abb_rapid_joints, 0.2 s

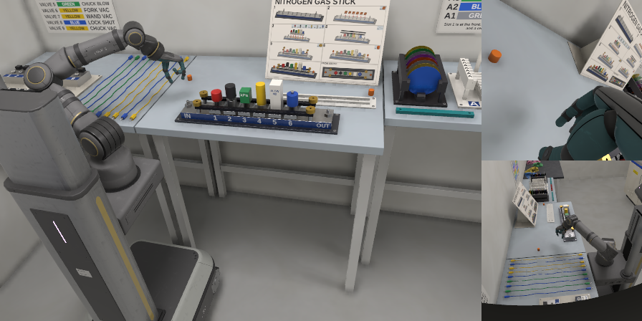R joints 103 -61 55 121 53 64 -11, 396 -107 944, -1 -1 -100, 67 -74 0, 19, tips 13 17 105, 13 61 106, 5 37 63. Torso joints 388. Base. Camera -700 -709 1509, 74 27 -62, 27 -96 -9
MoveAbsJ [103.2,-61.2,54.8,121.5,53.0,63.9,-11.1], vmax, fine, tool0;
g_MoveTo 18.9;
Set_thumb [12.8,17.3,104.8];
Set_index [13.2,61.2,105.6];
Set_middle [5.4,36.6,62.7];
Set_torso [387.8];
Set_base [0.0,0.0,0.0];

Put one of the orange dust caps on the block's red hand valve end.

MoveAbsJ [107.0,-50.5,67.1,112.6,59.4,57.3,-23.8], vmax, fine, tool0;
g_MoveTo 19.4;
Set_thumb [12.9,16.9,104.8];
Set_index [13.2,61.5,105.7];
Set_middle [5.4,36.6,61.8];
Set_base [0.0,-0.1,0.0];
